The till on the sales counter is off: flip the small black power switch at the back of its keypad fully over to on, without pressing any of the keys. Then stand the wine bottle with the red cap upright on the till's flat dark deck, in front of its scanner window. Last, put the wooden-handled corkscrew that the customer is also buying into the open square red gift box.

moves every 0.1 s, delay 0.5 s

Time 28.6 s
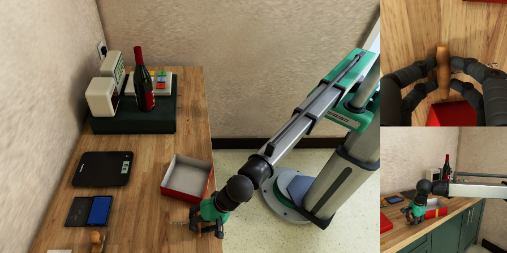C544 R512695333455589498411455498014t518485645i518516646m482515646r482485645e557640352

R492482539499490512500
R489489547499487508500
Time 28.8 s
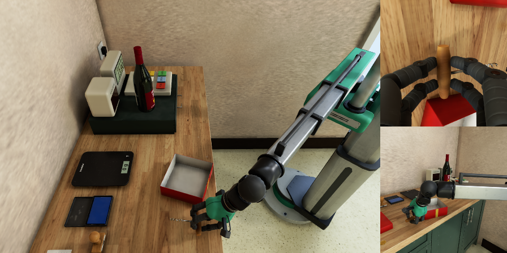C544 R513691332443582498418443497014t518485645i518516646m482515646r482485645e565640352

R487494550499485504500
R486497550500485501500
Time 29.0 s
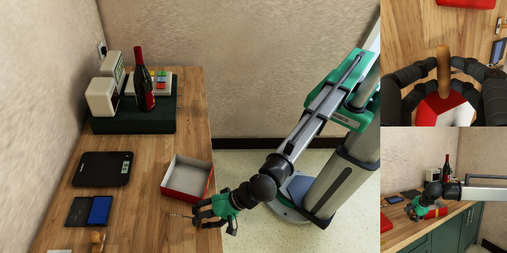C544 R513685333432573497427432497014t518485645i518516646m482515646r482485645e571640353

R486501547501485499500
R487503543501485498500
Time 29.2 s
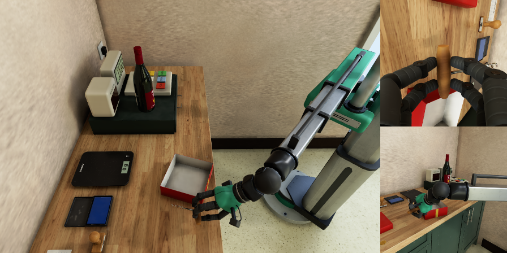C544 R512680338424565494435424495014t518485645i518516646m482515646r482485645e575640361

R489502535501488498500
R492502525501492499500
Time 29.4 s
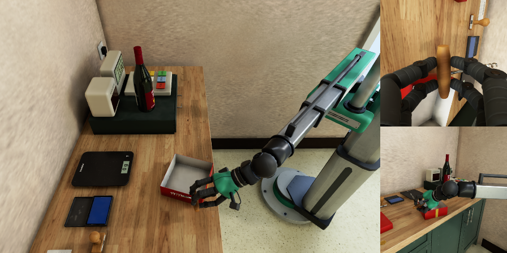C544 R509677348421560486441420490014t518485645i518516646m482515646r482485645e575640375

R496502512t500509496i500488496m500487495r500514495
R499501504500499500500
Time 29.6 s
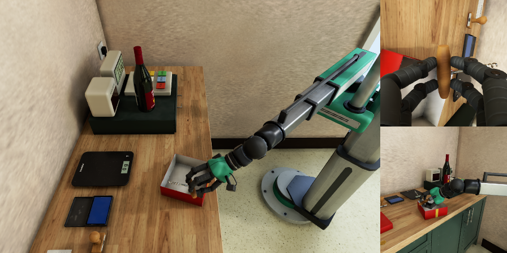C544 R506676362423559474444419481014t518485645i518516646m482515646r482485645e571640397

hold
hold
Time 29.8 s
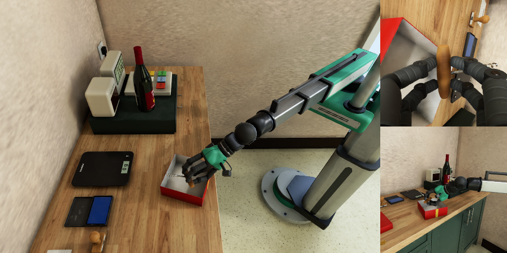C544 R504677369427560468445420476014t518485645i518516646m482515646r482485645e569640403

hold
hold
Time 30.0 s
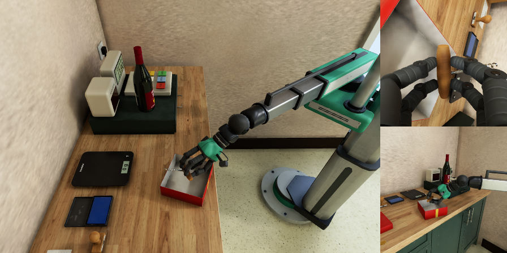C544 R502677375430561463446421472014t518485645i518516646m482515646r482485645e566640412

hold
R500501499
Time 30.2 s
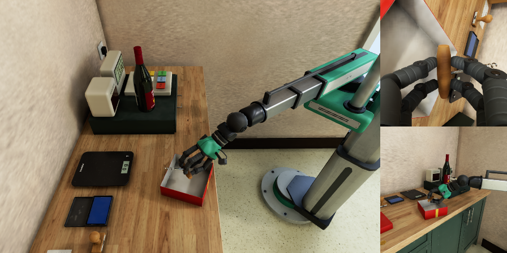C544 R501678375430561463446421472014t518486645i518516646m482516646r482485645e565640412

hold
R500500500500499500500
hold
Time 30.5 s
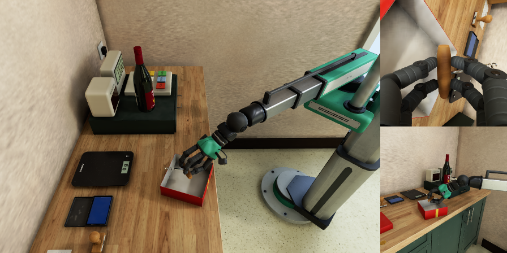C544 R502678375430561463446421472014t518486645i518516646m482516646r482485645e565640412

R500500500500500500500
R500503499501500498500
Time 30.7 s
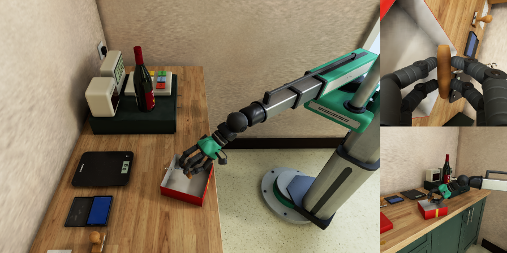C544 R502678375430561463446421472014t518486645i518516646m482516646r482485645e565640412

R500507500502500496500
R500512500504500493500
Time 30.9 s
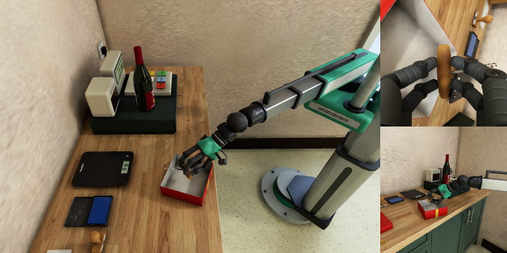C544 R502678375430561463446421471014t518486645i518516646m482516646r482485645e565640412

R500517500505500490500
R501520500507500488500
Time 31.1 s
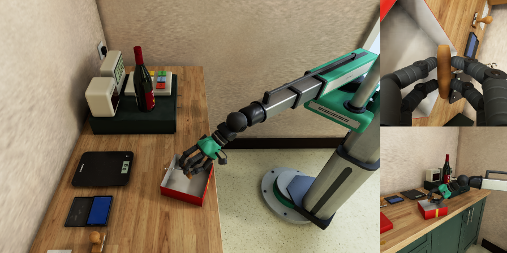C544 R502678375430561463446421471014t518486645i518516646m482516646r482485645e565640412

R503521502507500486500
R503520501507500486500
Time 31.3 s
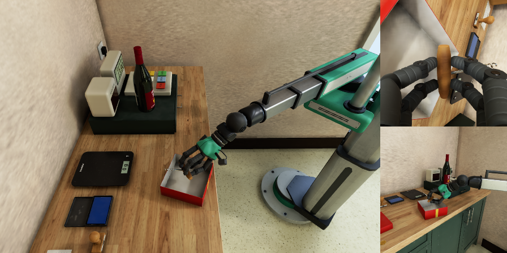C544 R502679375431563463445422470014t518486645i518516646m482516646r482485645e565640412

R501518501508500486500
R500515500507500487500
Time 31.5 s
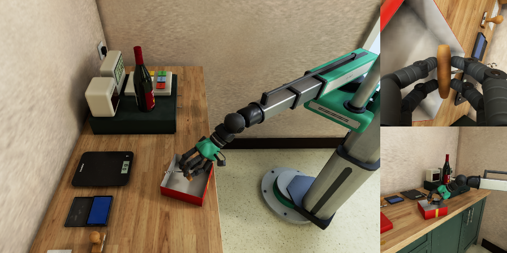C544 R502682375435568465440427468014t518486645i518516646m482516646r482485645e563640411

R499512500505500490500
R499509500505500492500
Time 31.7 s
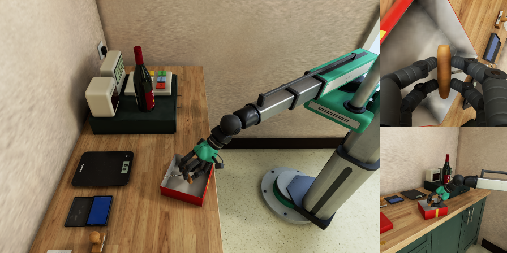C544 R502687375442576469434434464014t518486645i518516646m482516646r482485645e560640409

R499507500504500493500
R499505500503500495500
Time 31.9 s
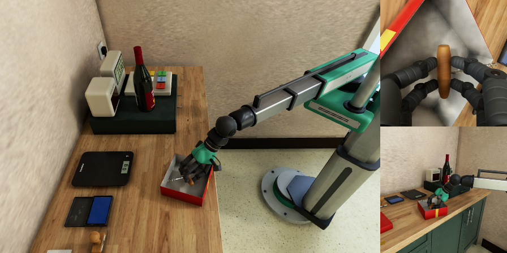C544 R503692376453585475426447460014t518486645i518516646m482516646r482485645e553640405

hold
R500500500500500499500
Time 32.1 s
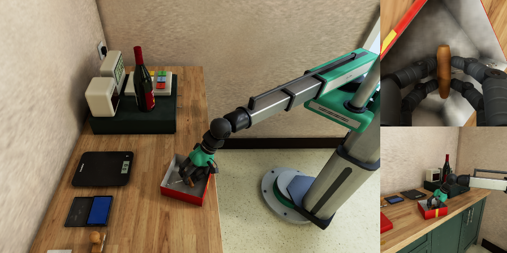C544 R503695376460589478422454458014t518486645i518516646m482516646r482485645e549640403

hold
R500500500t500509496r500515494
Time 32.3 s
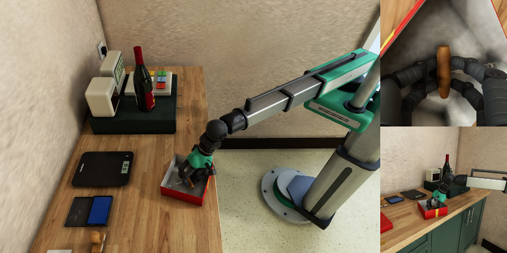C544 R503696376465592481419460457014t518486645i518516646m482516646r482485645e546640401

Rt500505498i500493498m500493498r500508497
Rt500499500i500499500m500499500r500500501
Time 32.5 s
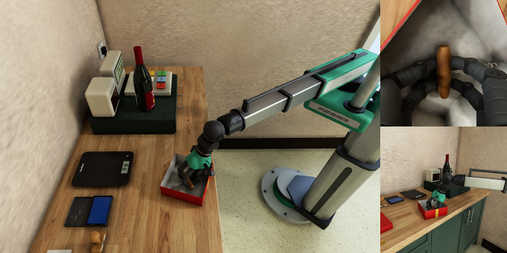C544 R503697376467593482419462456014t518486645i518516646m482516646r482485645e545640401

Rt500498500i500501500m500501500r500498500
Rt500497500i500503500m500502500r500497500
